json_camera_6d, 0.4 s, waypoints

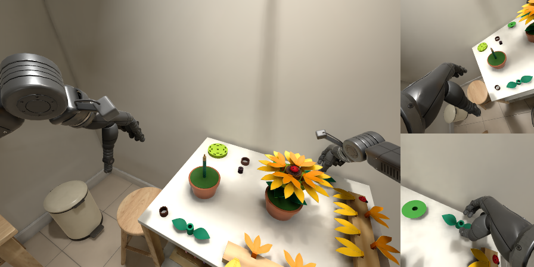R 466 126 717, -14 76 64, 54 -48 69, 34, tips 15 22 124, 24 71 125, 6 71 125, -10 40 66, -21 39 60. L -180 42 451, 2 82 57, -34 54 -77, 96, tips 15 12 123, 21 -106 124, 4 -106 125, -13 -107 122, -28 -104 102. Base. Head 11 32. Camera 1384, -1 -82 -57
{"right": {"position": [0.466, 0.126, 0.717], "rotation": [-0.832, -0.440, 0.338, 0.536, -0.485, 0.691], "gripper": 0.034, "thumb": [0.015, 0.022, 0.124], "index": [0.024, 0.071, 0.125], "middle": [0.006, 0.071, 0.125], "ring": [-0.010, 0.040, 0.066], "little": [-0.021, 0.039, 0.060]}, "left": {"position": [-0.180, 0.042, 0.451], "rotation": [0.939, 0.183, -0.291, -0.344, 0.539, -0.769], "gripper": 0.096, "thumb": [0.015, 0.012, 0.123], "index": [0.021, -0.106, 0.124], "middle": [0.004, -0.106, 0.125], "ring": [-0.013, -0.107, 0.122], "little": [-0.028, -0.104, 0.102]}, "base": [0.000, 0.000, 0.000], "head": [0.184, 0.551]}

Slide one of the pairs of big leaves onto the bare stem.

{"right": {"position": [0.466, 0.155, 0.739], "rotation": [-0.832, -0.440, 0.338, 0.537, -0.484, 0.691], "gripper": 0.034, "thumb": [0.015, 0.022, 0.124], "index": [0.024, 0.071, 0.125], "middle": [0.006, 0.071, 0.125], "ring": [-0.010, 0.040, 0.066], "little": [-0.021, 0.040, 0.060]}, "left": {"position": [-0.180, 0.042, 0.451], "rotation": [0.939, 0.183, -0.291, -0.344, 0.539, -0.769], "gripper": 0.096, "thumb": [0.015, 0.012, 0.123], "index": [0.021, -0.106, 0.124], "middle": [0.004, -0.106, 0.125], "ring": [-0.013, -0.107, 0.122], "little": [-0.028, -0.104, 0.102]}, "base": [0.000, 0.000, 0.000], "head": [0.184, 0.551]}
